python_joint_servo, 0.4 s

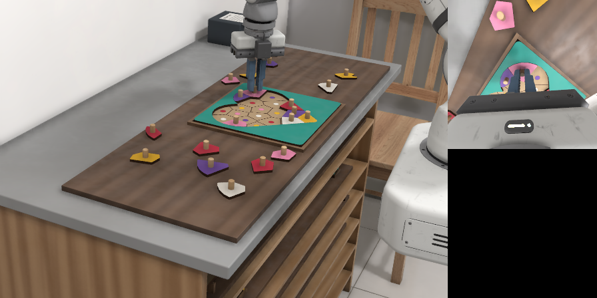R joints 30 43 98 0 38 20, 546 -283 40, 1 0 -100, -77 -63 0, 9. Torso joints 442. Camera 41 1165 617, 33 -84 -44, -92 -39 4
arm.servo_j([0.528, 0.751, 1.717, -0.001, 0.667, 0.356])
arm.gripper.move(0.009)
torso.move(0.442)

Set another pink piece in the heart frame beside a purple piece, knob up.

arm.servo_j([0.528, 0.749, 1.716, -0.001, 0.670, 0.356])
arm.gripper.move(0.022)
